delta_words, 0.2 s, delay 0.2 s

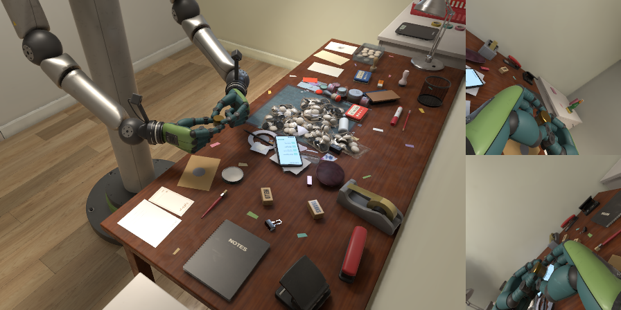R -47 524 738, 86 -2 51, 50 -3 -86, 8, tips 15 35 122, 14 72 126, 7 45 62, -10 43 56, -22 42 51. L -38 510 744, -67 2 -74, -74 0 67, 7, tips 14 -35 122, 14 -71 126, 7 -45 63, -10 -43 56, -22 -42 51. Camera 648, 0 65 76, 100 0 0

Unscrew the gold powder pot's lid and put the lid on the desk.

R down 1 cw 11 close 8t504531485i509452475m500500500r499500500l501499500 L down 1 away 1 ccw 13 close 7t506469486i509545477m500500500r500500501l501500500
